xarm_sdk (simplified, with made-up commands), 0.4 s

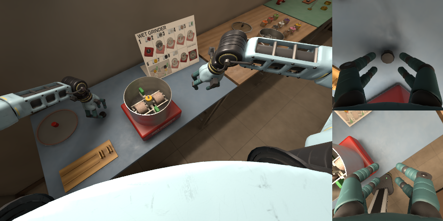R 448 -236 255, 30 0 -95, -16 -99 -5, 34, tips 18 -25 131, 19 25 131, -19 25 131, -19 -25 131. L 521 293 55, 0 0 -100, 95 -31 0, 48, tips 19 32 131, 19 -32 131, -19 -32 131, -19 32 131. Base. Camera 119 -12 677, 47 -9 -88, -19 -98 0
right.set_servo_cartesian([448.4, -236.4, 255.1, -177.1, -17.1, -9.9])
right.set_gripper_position(261)
right.move_thumb(18.3, -25.4, 130.8)
right.move_index(18.6, 25.2, 130.7)
right.move_middle(-18.6, 24.8, 130.9)
right.move_ring(-18.6, -25.3, 130.7)
left.set_servo_cartesian([520.5, 293.1, 55.0, -180.0, -0.1, 72.1])
left.set_gripper_position(369)
left.move_thumb(18.6, 32.2, 130.9)
left.move_index(18.6, -32.4, 130.9)
left.move_middle(-18.6, -32.0, 130.9)
left.move_ring(-18.6, 32.3, 131.1)
base.move(0.0, 0.0, 0.0)

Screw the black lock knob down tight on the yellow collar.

right.set_gripper_position(263)
right.move_thumb(18.3, -25.5, 130.8)
right.move_index(18.6, 24.9, 130.6)
right.move_middle(-18.6, 24.9, 130.9)
right.move_ring(-18.6, -25.1, 130.4)
left.set_servo_cartesian([520.5, 291.9, 42.4, -180.0, -0.1, 72.1])
left.set_gripper_position(292)
left.move_thumb(18.6, 27.2, 130.9)
left.move_index(18.6, -27.4, 130.9)
left.move_middle(-18.6, -27.0, 130.9)
left.move_ring(-18.6, 27.3, 131.1)
base.move(-0.1, -0.1, 0.0)
